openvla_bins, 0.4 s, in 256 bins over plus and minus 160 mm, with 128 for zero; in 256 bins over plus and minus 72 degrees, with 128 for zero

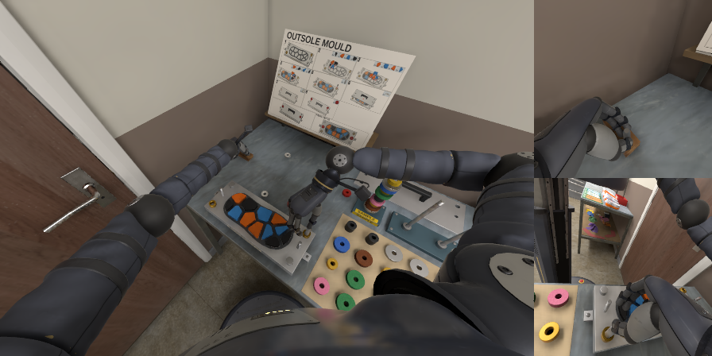R 110 148 550, 6 80 60, -92 28 -29, 22, tips 15 28 124, 24 65 125, 6 65 125, -10 41 66, -21 39 60. L -94 -119 841, 45 28 85, 56 65 -51, 7, tips 15 -35 124, 24 -59 125, 5 -57 126, -10 -43 56, -22 -42 51. Base. Head -14 52. Camera 630, 0 -61 -79

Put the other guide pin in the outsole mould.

130 130 134 128 128 128 59 128 128 128 128 128 128 128 128 128 128 128 128 128 128 128 128 128 128 128 128 128 0 128 128 128 128 128 128 128 128 128 128 128 128 128 128 128 128 128 128 128 128
